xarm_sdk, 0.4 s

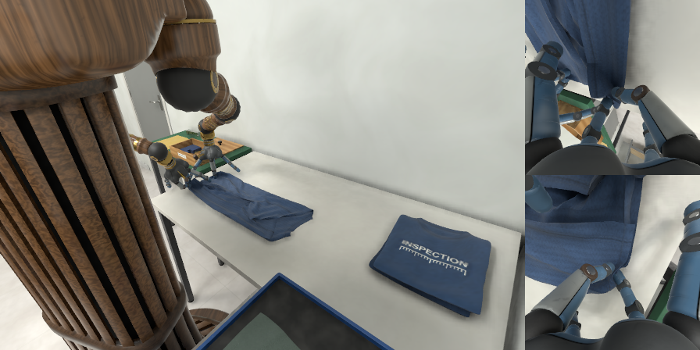R 726 142 21, -10 -6 -99, 87 48 -12, 0, tips 0 -8 180, 139 0 163, 0 11 180, -136 0 166. L 579 217 47, 52 -2 -86, -83 -24 -50, 0, tips 0 10 178, 116 0 177, -1 -9 180, -115 0 177. Base. Camera -422 -579 694, 83 31 -47, 31 -95 -8
right.set_servo_cartesian([725.8, 141.5, 21.2, -173.2, 0.1, 118.6])
right.set_gripper_position(0)
right.move_thumb(0.0, -7.8, 180.0)
right.move_index(139.3, 0.0, 162.9)
right.move_middle(0.1, 11.1, 180.5)
right.move_ring(-136.1, 0.0, 166.1)
left.set_servo_cartesian([578.7, 216.7, 47.0, -149.7, -7.9, -78.5])
left.set_gripper_position(0)
left.move_thumb(0.0, 10.4, 178.2)
left.move_index(115.7, 0.0, 177.2)
left.move_middle(-0.9, -9.2, 180.4)
left.move_ring(-115.1, 0.0, 177.1)
base.move(0.0, 0.0, 0.0)

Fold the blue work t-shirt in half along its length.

right.set_servo_cartesian([726.1, 140.5, 20.2, -173.2, 0.1, 118.6])
right.move_thumb(0.0, 19.2, 161.6)
right.move_index(126.7, 0.0, 171.2)
right.move_middle(0.1, -26.2, 152.4)
right.move_ring(-127.1, 0.0, 171.6)
left.set_servo_cartesian([578.9, 216.8, 46.9, -149.7, -7.9, -78.5])
left.move_thumb(0.0, -12.0, 163.1)
left.move_index(115.5, 0.0, 177.3)
left.move_middle(-0.2, 26.4, 152.8)
left.move_ring(-115.5, 0.0, 177.3)
